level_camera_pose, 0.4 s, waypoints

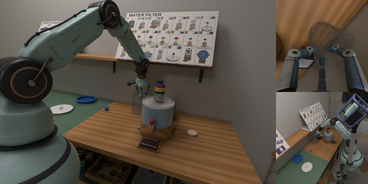R 46 314 986, 8 91 41, 19 -42 89, 36, tips 0 -26 147, 22 13 146, -23 13 147. Base. Camera 484, 2 29 96, 100 -5 0
R512578496508591541519458589036t500500500i500500500m500500500 B500500500

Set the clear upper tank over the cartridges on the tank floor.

R512584497509591541519458589036
